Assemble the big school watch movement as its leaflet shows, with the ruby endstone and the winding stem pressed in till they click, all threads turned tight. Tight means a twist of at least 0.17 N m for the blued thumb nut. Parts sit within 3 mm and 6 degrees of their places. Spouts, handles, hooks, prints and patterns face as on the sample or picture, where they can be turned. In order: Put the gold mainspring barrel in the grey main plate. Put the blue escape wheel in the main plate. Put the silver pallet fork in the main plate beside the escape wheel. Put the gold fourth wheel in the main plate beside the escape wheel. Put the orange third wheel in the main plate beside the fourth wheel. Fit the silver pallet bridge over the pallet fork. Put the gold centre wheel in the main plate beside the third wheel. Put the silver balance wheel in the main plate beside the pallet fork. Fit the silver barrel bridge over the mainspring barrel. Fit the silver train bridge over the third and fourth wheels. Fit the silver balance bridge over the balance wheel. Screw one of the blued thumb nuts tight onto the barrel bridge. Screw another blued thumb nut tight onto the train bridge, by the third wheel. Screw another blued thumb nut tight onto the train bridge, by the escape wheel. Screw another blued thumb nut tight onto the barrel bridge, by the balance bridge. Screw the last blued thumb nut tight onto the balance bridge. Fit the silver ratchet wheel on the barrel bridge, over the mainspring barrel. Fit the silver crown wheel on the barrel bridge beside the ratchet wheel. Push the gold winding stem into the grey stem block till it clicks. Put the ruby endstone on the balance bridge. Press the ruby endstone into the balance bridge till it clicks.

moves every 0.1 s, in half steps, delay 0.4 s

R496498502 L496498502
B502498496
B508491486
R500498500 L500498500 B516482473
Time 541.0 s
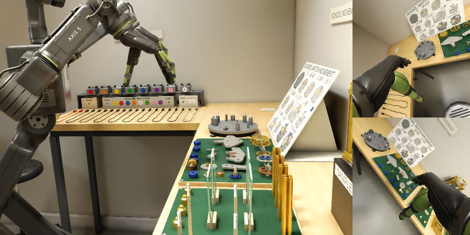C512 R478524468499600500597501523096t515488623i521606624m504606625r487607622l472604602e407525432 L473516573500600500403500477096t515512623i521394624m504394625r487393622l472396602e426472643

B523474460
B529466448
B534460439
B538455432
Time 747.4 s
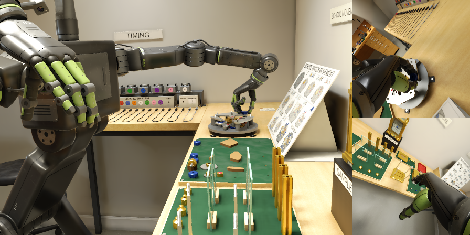C512 R454524366499600500594501465096t515488623i521606624m504606625r487607622l472604602e374525375 L566572582499600501588502452025t515473624i524434626m506433626r490459566l478461560e516510580

L499500502500502500500t500495500i500506500m500506500
L499498502500508500500t500498499i499502499m500502499
L499498502500518500500t501493498i499504499m500504498r500500499l501499499
L499500502500548500500t501487496i498506498m500506497r500500497l501500497
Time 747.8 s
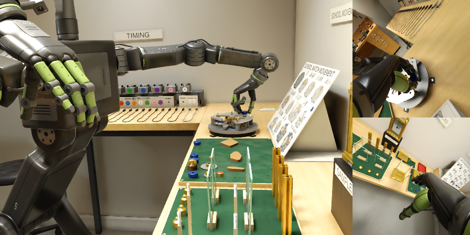C512 R454524366499600500594501465096t515488623i521606624m504606625r487607622l472604602e374525375 L566572582499600501588501453023t515472624i524435626m506434626r490459566l478461560e516510580

L499498502498580499500t501485496i499508498m500507497l501500497
L499498502498596499500i499508497r500500497l501500497
L497498503500598500500r500500497l501500497e465474556
L499498502501598498500
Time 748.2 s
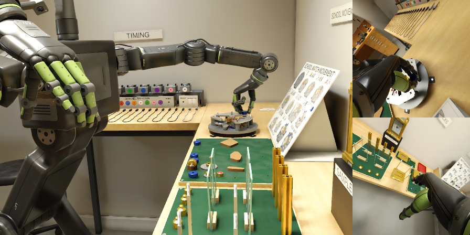C512 R454524366499600500594501465096t515488623i521606624m504606625r487607622l472604602e374525375 L566572582499600502582502443017t515470624i524438626m506438626r490459566l479461559e515508583

L499498502500598500500i498506498r500500497l500500498
L499498502500598500500
L497498500500598500500r500499497l500499498
L497498500500598500500
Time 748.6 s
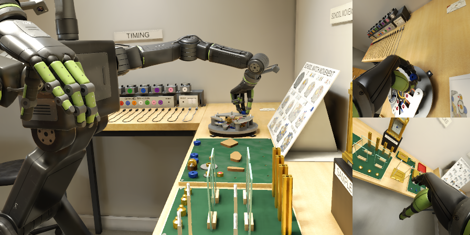C512 R454524366499600500594501465096t515488623i521606624m504606625r487607622l472604602e374525375 L566572582500600501534501406016t515470624i524439625m506439625r490460562l479461556e509504592

L499498502500598500500
L499498502498598499500t499486496i499508498r500499498l500499499
L499498502498598499500
L499498502498594499500
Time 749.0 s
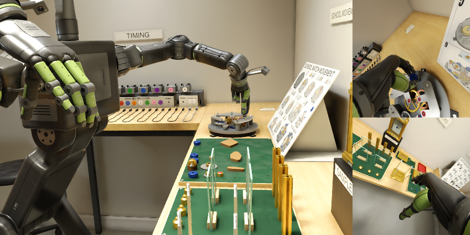C512 R454524366499600500594501465096t515488623i521606624m504606625r487607622l472604602e374525375 L566571582500600501462501408016t516470624i523439625m506439625r490459559l479461553e498505606

L499498502500590500500r499499499l500499499
L499498502500560497500
L499498502498524499500
hold
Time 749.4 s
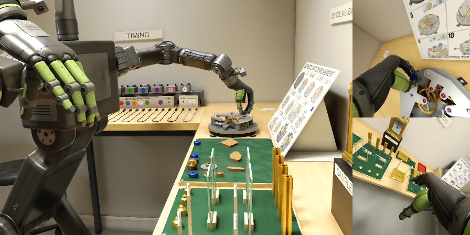C512 R454524366499600500594501465096t515488623i521606624m504606625r487607622l472604602e374525375 L566571582500600501410500457016t516470624i524438626m506439625r490458557l479459552e483511619

hold
L499494502500496500500t498489497i499507498m500505498
L499492502500492500500t499495499i500503499m500502499
L499484502500482500500t500501500i500499500m500499500
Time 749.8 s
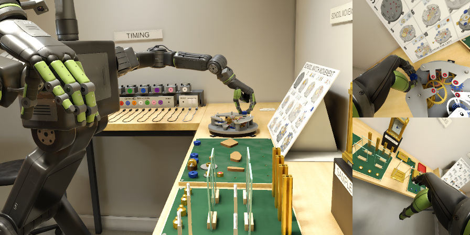C512 R454524366499600500594501465096t515488623i521606624m504606625r487607622l472604602e374525375 L566572582500600501400500501016t516469624i524438626m506439625r490457556l478458551e476514623

L499480502500466500500t500503500i500497500m500497500
L500484500500440500500t500504500i499496500m500495500
L498496499499414502500t500503500i500495500m500495500r500501502l500501501e553472466
L500498497500402500500r500501504l501503503
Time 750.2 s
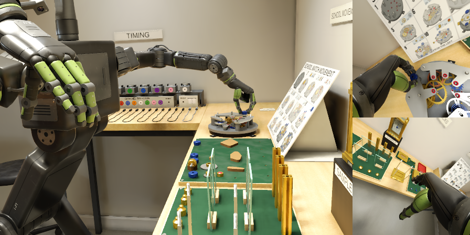C512 R454524366499600500594501465096t515488623i521606624m504606625r487607622l472604602e374525375 L566571582500600501400500498017t516470624i524438626m506438626r490457556l478458551e476514622

L500498500503406500500t499500500l501502505
L499512502502442501500t499500500r500501506l500501503
L499518502500478500500i500501500l500500502
L497514503r500501505l500500502
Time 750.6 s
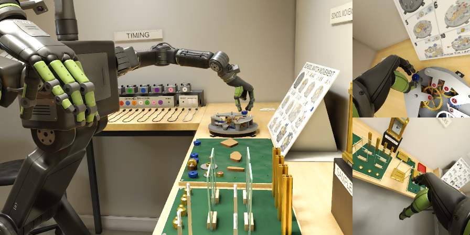C512 R453524366499600500594501465096t515488623i521606624m504606625r487607622l472604602e374525375 L566568582500600500415500448025t516474625i524433626m506433625r490458557l478459552e487509616

Lr500500502
Lr500500502l501500502
Ll501500502
Lt500494500i500507500m500505500l501500502
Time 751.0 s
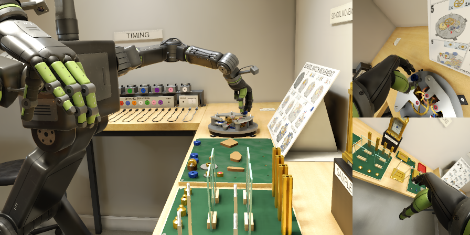C512 R454525366499600500594501465096t515488623i521606624m504606625r487607622l472604602e374525375 L566571582501600501438501421026t515474625i524432626m506433625r490459563l478461555e492507612

hold
Lt500499500i500508499m500505500l500500501
L499498502500502500500i500503499m500505500
Lm500506500
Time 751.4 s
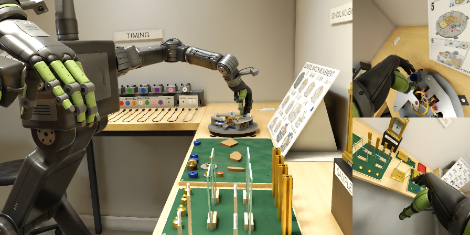C512 R454524366499600500594501465096t515488623i521606624m504606625r487607622l472604602e374525375 L566571582501600501438501421026t515474625i524433626m506433625r490460566l479461558e492507612

Lt500492499i499505499m500502499
L498498499500504500500t501481494i498510497m500506496r500500497l501500498
L498500499500514500500t502474492i497513496m500509495
L497502500500526500500r500500497l501499497
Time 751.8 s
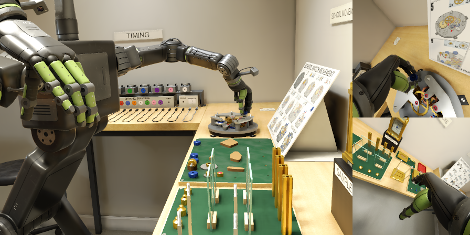C512 R454524366499600500594501465096t515488623i521606624m504606625r487607622l472604602e374525375 L566571582501600501438501422019t515473625i525439626m506438626r490460566l478461559e492507612

L499502502500550500500i497514495m499510495r500500497l501500497
L499500502500572500500t503476491m499511495r500500497l501500498
L499500502500582500500t502473490i497516494m499512495r500500497l500500498
L500500500500584500500t500470488i497518493m500512495r500500497l500500498
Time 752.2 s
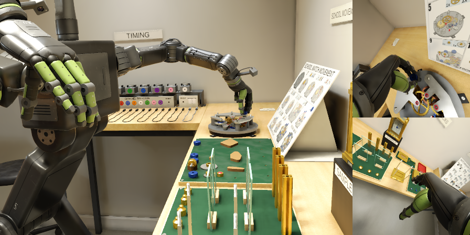C512 R454524366499600500594501465096t515488623i521606624m504606625r487607622l472604602e374525375 L566572582501600501432501427016t514470624i524439626m506439625r490460564l479461558e490508614

L498500499500582500500t498469487i497519492l500500498
L498500499498574499500r500499497l500499498
L498500499498546499500t496470487i497520492l500499498
L498498499501518498500
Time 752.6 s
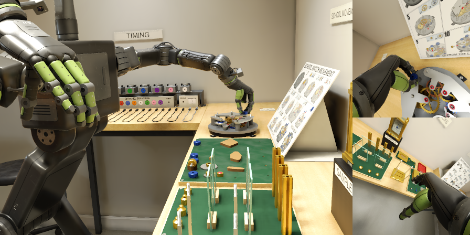C512 R454524366499600500594501465096t515488623i521606624m504606625r487607622l472604602e374525375 L566572582500600501404500471014t519469624i523439626m505441624r490460561l479460555e479513621

hold
Lt493470487r500499499l500499499
L498500499500504500500
L498500499500522500500
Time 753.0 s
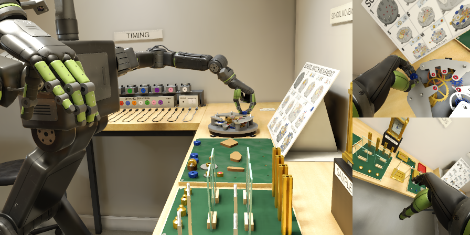C512 R454524366499600500594501465096t515488623i521606624m504606625r487607622l472604602e374525375 L566572582500600500401500512013t521469624i524438626m505442624r490459558l478460552e476514623

L498500499500538500500t492470487r499499499
L498500499500536500500
L498500499500528500500t490471487r500499499
hold
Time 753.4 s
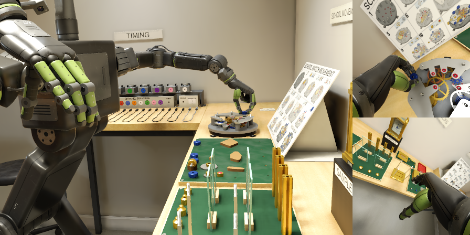C512 R454524366499600500594501465096t515488623i521606624m504606625r487607622l472604602e374525375 L566572582500600501401500515013t521469624i524439626m505442624r490458557l478459551e475514623

L498500499500506500500
hold
Lt488471487i496519492
L498500499500504500500
